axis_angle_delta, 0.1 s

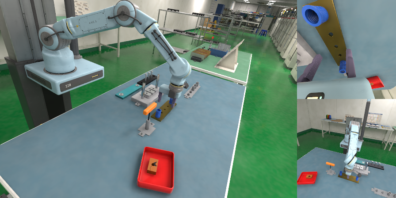R 685 179 52, 1 0 -100, 100 1 1, 66. Base. Camera 901 -495 486, -40 76 -52, 84 53 13

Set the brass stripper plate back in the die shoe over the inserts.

position: 0.0 0.0 -0.5
base: 0.0 0.0 0.0
